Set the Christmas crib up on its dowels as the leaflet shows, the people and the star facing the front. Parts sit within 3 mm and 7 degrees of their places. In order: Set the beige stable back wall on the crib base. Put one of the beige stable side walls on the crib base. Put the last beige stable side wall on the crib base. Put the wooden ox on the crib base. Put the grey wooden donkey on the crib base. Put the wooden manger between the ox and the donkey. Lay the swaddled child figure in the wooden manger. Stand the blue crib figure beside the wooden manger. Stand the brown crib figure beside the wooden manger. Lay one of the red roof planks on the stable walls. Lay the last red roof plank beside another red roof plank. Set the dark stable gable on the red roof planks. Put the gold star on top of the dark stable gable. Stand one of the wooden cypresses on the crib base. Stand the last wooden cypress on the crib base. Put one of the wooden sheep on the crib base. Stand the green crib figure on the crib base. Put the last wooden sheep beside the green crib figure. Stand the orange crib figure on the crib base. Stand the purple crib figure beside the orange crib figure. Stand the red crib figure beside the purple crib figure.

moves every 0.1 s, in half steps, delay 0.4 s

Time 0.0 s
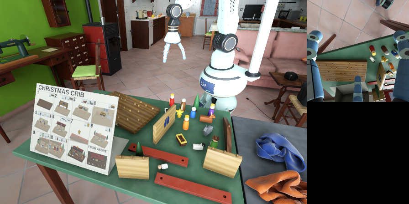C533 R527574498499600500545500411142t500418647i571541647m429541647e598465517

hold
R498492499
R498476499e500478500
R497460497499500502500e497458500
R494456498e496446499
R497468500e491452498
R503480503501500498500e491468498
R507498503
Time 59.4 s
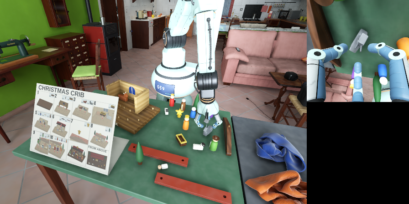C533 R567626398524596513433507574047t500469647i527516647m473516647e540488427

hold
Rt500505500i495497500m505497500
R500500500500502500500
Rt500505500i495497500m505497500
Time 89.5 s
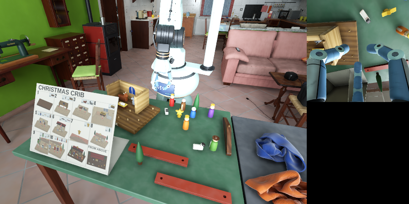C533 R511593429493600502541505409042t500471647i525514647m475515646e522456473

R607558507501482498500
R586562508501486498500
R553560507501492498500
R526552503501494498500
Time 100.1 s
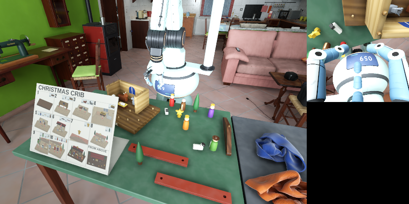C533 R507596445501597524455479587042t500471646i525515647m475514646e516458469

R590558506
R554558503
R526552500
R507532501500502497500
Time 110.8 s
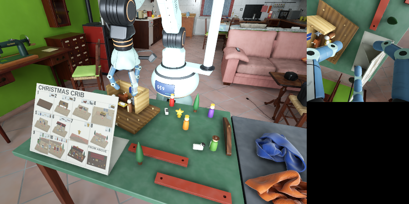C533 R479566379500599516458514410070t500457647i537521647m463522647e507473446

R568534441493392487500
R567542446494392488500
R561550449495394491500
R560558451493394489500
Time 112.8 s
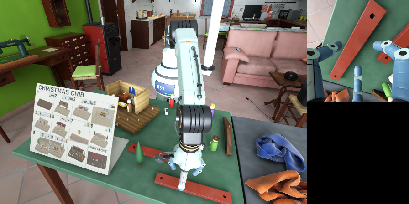C533 R527627330500600500529500596070t500457647i537521647m463522647e527527408

R499546502
R500538500
R500522500
hold
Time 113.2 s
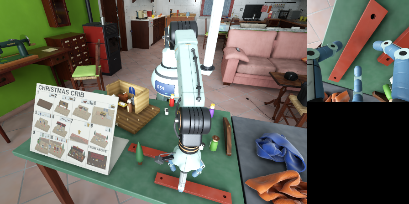C533 R527630330500600500529500596070t500457647i537521647m463522647e527528408

hold
Rt500505500i496497500m504497500
hold
Rt500505500i496497500m504497500
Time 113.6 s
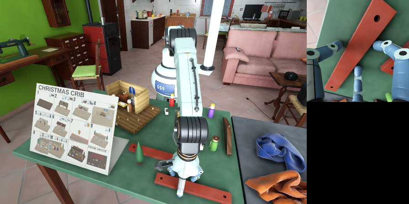C533 R527636330500600500529500596070t500457647i537521647m463522646e527534407

Rt500505500i495498500m504497500
Rt500505500i495498500m504498500
Rt500505500i495498500m504498500
Rt500505500i496497500m504498500
Rt500500499i500499500m504497500
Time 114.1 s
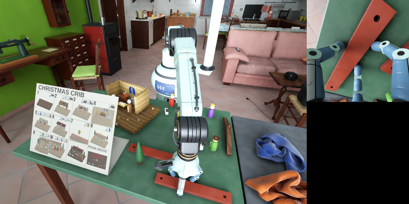C533 R527636330500600500529500596061t500462647i533519647m466520647e527534407

Rt500499500m504497500
Rm504497500
Rm504497500
Rm505497500
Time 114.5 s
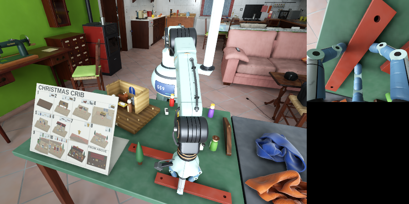C533 R526636330500600500529500596052t500466647i529517647m471517647e527534407

Rm505497500
Rm505496500
Rt500502499i499499499m502498499
Rt500506498i494497498m505496497
Rt500510497i490494497m509493496
Rt500512497i488493496m511492495
Ri492494497m509492496
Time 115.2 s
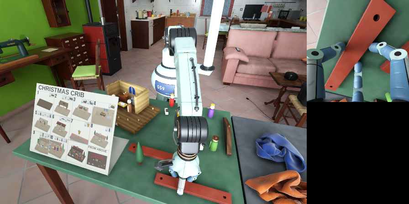C533 R527636330500600500529500596050t500464647i529517647m475515647e527533407

Rt500512497i496494498m506492497
Rt500511497i499494499m503491498
Ri500493499
hold
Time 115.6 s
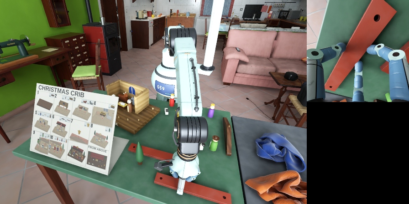C533 R526637330500600500529500596041t500465646i522515645m480514645e527534407

R500496500m502490498
R500480500
R499462504500504500500i500493499m501490498
R493442518500516500500
R486430537501530498500i495495498m506493496
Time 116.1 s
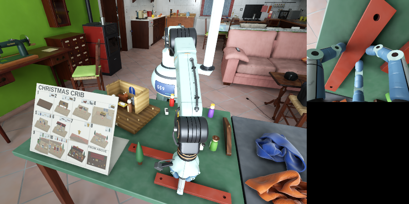C533 R527636330500600500529500596039t500465647i521514645m482514645e527534407

R475424560501544498500
R467422579503558500500
R462424592504568498500
R458428600506576499500
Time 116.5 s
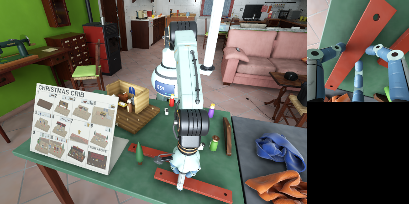C533 R526629332500600500534500594040t500465647i521514645m482513645e526526409

R457436601506582499500
R456438603506588499500
R455442605507594501500
R453446606509596502500
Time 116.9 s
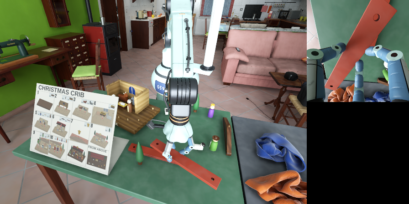C533 R520613348501600500568499573038t500465647i519514644m484514644e522500419

R452450608509598502500
R451454606507600503500
R448458610509602505500
R447464611510600503500
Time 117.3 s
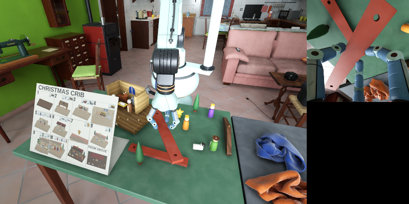C533 R509598373503600502600497507038t500465647i519514644m484514644e516477439

R446470613510600503500
R447474614509598505500
R446480616511594506500
R446486616511590506500
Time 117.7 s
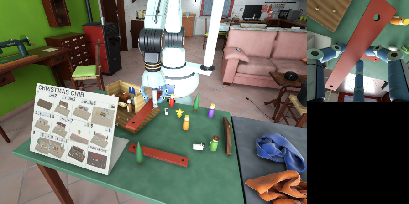C533 R500589393504600504584499446038t500465647i519514644m484514644e514467452

R446492616509584505500
R447500617508580506500
R451514606508568506500
R454528599509558505500
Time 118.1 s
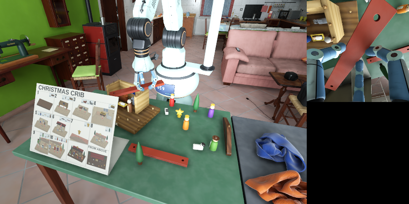C533 R488584418505600507527505404038t500465647i519514644m484514644e512460468

R465542572507544503500
R477554548506532505500
R488554524505520504500
R497544507502510501500
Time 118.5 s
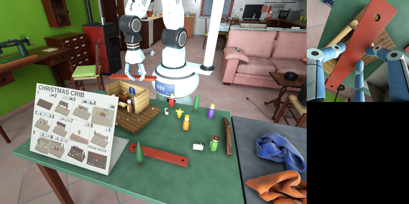C533 R477584442507599508470509405038t500465647i519514644m484514644e512456479

R499524502502504501500
hold
R500500500
hold
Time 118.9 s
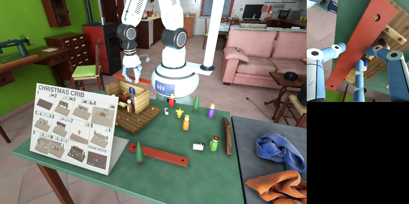C533 R472594454507599510447512416038t500465647i519514644m484514644e504459476

hold
R498502499499500502500
R498504499497500503500
R498508499499500504500
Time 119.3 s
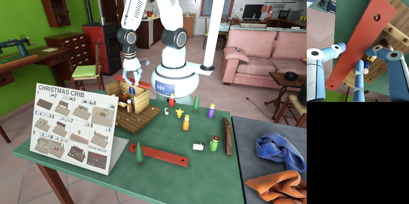C533 R472598454507599510445512417038t500465647i519514644m484514644e502460474

R500510500
R500510500
R500510500
R500508500
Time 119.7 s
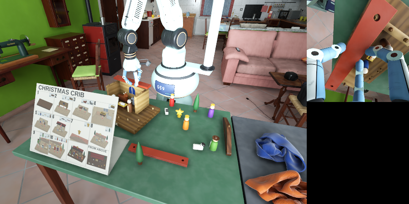C533 R472598454505599509445510417038t500465647i519514644m484514644e502460474

R500508500
R500506500
hold
hold
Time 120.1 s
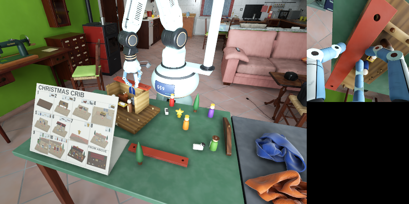C533 R472601454504599509445510417038t500465647i519514644m484514644e501461472

Rt500509498i498496499m503495499
Rt500503500i499499500m501498500
Rt500499500i501501500m499500500
Rt500497500i503501500m497501500
Rt500495500i505502500m495502500
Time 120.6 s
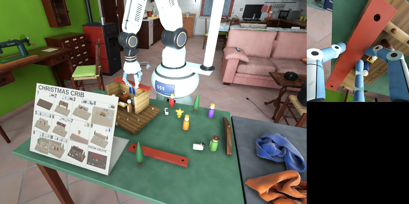C533 R472602454504599509445510417038t500465647i519514644m484514644e500462472

Rt500494499i511504501m485506501
Rt500497500i511504502m486505502
Rt500502500i509503502
Rm495501501
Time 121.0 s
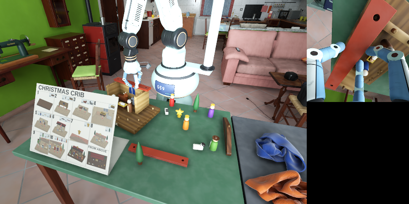C533 R472602454504599509445510417042t500462647i521515644m482515645e500462472

hold
R502500501
Ri501500500m499500500
hold
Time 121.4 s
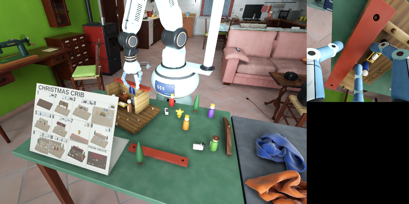C533 R472602454504599509445510417061t500459647i532519646m468520646e500462472

R499500502
hold
hold
hold
R501480498t500496500i504502500m496502500
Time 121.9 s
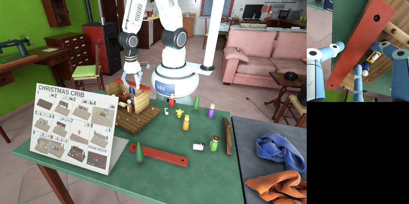C533 R472602454504599509445510417062t500461647i533519647m467520647e500462472

R504460495
R512454482498498499500
R523460462498496499500
R537476435498494499500
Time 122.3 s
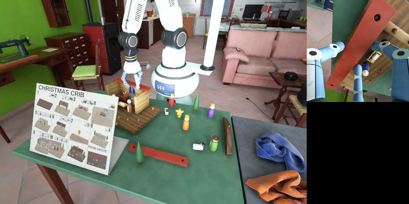C533 R472601454504599510445510417062t500461647i533519647m467520647e500462472

R546490414497494500500
R551508398497492500500
R550522389496490502500
R542536387494488501500
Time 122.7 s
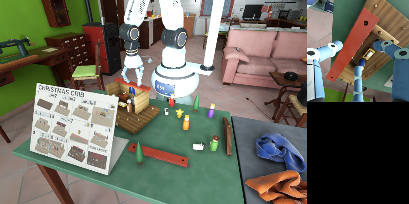C533 R475592448504600509447510416070t500457647i537521647m463522647e507458476

R536546385493488499500
R535548382494488501500
R537544384494488501500
R543538383494488501500
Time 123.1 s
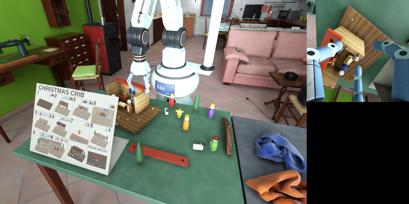C533 R486594426502600507452507413070t500457647i537521647m463522647e509461467

R544534384494488501500
R545532383493490502500
R547532384493490502500
R547538387494492501500
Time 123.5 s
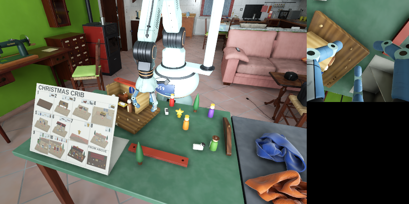C533 R494604401501600505460505408070t500457647i537521647m463522647e509470449

R546544391496494499500
R538552408
R530558427
R517558457
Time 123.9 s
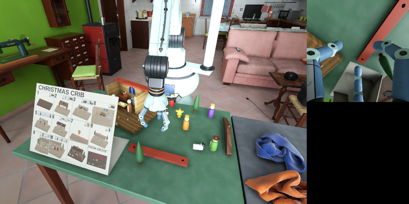C533 R504610376500600502468501405070t500457647i537521647m463522647e513482434

R507552482
R501532496
hold
hold
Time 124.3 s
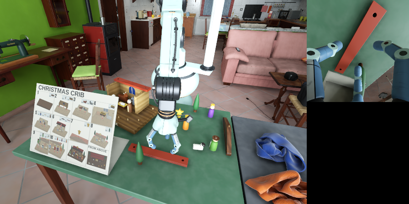C533 R512621358500600501469501405070t500457647i537521647m463522647e517497421

R500500500
R498504499
R497524500
R496544499
R496550499
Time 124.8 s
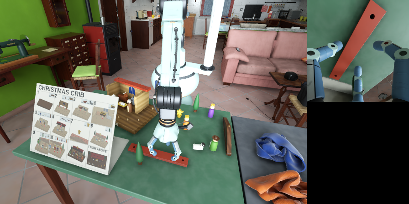C533 R513627356500600500469500405070t500457647i537521647m463522647e518503418

R497540500
R499522502
R500508500
hold
